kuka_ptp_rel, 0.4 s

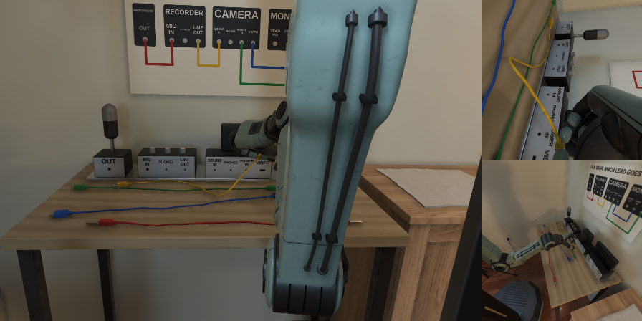R joints 75 10 115 28 -67 -84, 311 -570 899, 2 -77 -63, 99 -6 10, 3, tips 22 38 129, 25 66 130, 8 54 76, -13 51 68. Torso joints 565. Base. Camera 60 289 1163, 32 -90 -30, -94 -34 3

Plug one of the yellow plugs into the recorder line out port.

PTP_REL {A1 -8.68, A2 0.66, A3 -2.97, A4 4.80, A5 -0.28, A6 -5.12}
GRIP(0.0)
